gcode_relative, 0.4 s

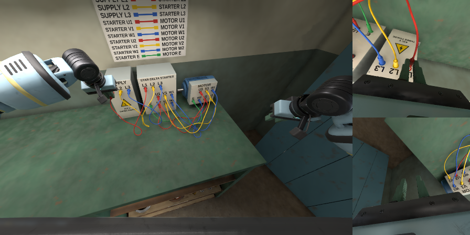R 501 -389 1007, 48 -11 -87, 22 97 0, 26. L 640 313 1021, 48 12 -87, -26 97 -1, 10. Base. Head 0 46. Camera 178 0 1349, 70 0 -72, 0 -100 0

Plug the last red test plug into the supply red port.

T2 G91 G1 X13.5 Y3.9 Z0.0 A0.0 B0.0 C0.0 S0.4
